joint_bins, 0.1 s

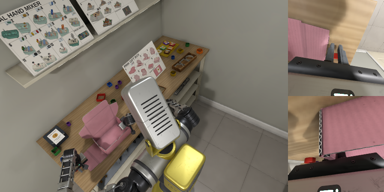R joints 45 30 -68 103 20 -80 66, 503 -104 23, 57 -1 -82, 2 100 0, 9. L joints 64 51 -77 90 72 -83 37, 469 292 29, 0 4 -100, 2 100 4, 12. Torso joints 463. Base. Camera -174 271 1133, 49 -46 -74, -76 -65 -10

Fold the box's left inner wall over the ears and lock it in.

128 128 128 128 128 128 128 0 127 127 128 128 127 129 129 35 128 128 128 128
